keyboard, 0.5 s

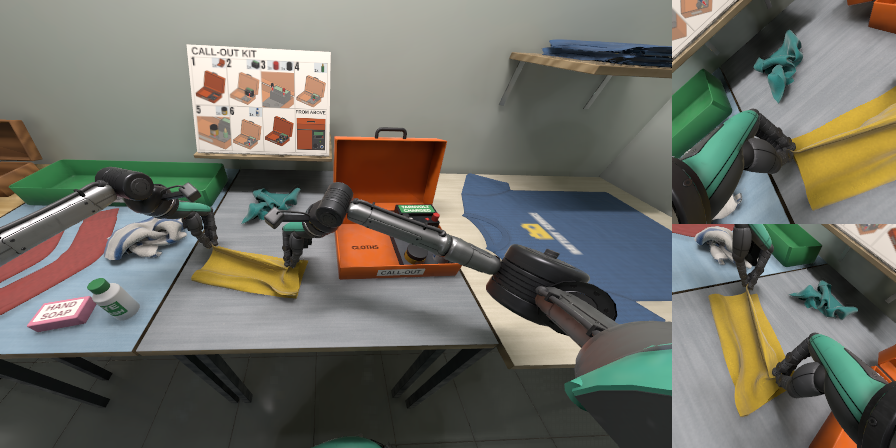R -88 431 344, -15 95 -26, -53 14 83, 0, tips 14 42 124, 25 49 125, 6 56 123, -10 43 56, -22 42 51. L -305 429 397, 12 97 -21, -14 -19 -97, 0, tips 16 -42 124, 25 -51 126, 4 -45 124, -10 -43 56, -22 -41 51. Base. Head -16 33. Camera 1278, 3 66 75, 100 -4 0

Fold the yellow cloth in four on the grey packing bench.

R> d3 f21 w19 k3 j1 L> d4 f23 w21 k4 j1 thumb -1 9 5 index 1 -4 2 middle 1 -4 4
